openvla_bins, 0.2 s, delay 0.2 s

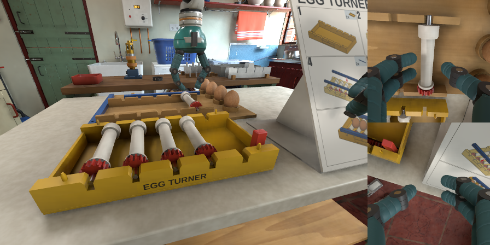R 214 -30 177, -9 67 74, 81 -38 45, 32, tips 0 -25 145, 12 24 147, -12 24 146. L 18 -115 460, 1 91 42, 97 -10 21, 32, tips 0 25 145, 12 -24 147, -12 -24 147. Base. Head 22 25. Camera 171, 0 -91 -42

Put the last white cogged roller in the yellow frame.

128 128 128 128 128 128 65 128 128 128 128 128 128 128 128 128 127 139 133 129 127 129 65 128 128 128 128 128 128 128 128 128 128 128 128 128 128
